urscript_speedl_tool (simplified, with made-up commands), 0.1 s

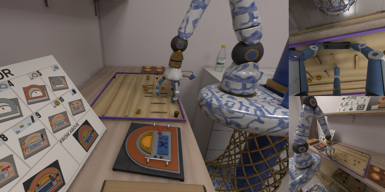R 129 320 698, -10 99 2, -69 -5 -72, 89, tips 0 -53 147, 45 26 147, -46 27 147. Base. Camera 348, 0 42 91, 100 -1 0

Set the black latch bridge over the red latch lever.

speedl(in_tool([0.000, 0.000, 0.000, 0.00, 0.00, 0.00]), a=5)
rq_move(94)
set_thumb([0.000, 0.000, 0.000])
set_index([0.000, 0.000, 0.000])
set_middle([0.000, 0.000, 0.000])
set_base([0.000, 0.000, 0.00])
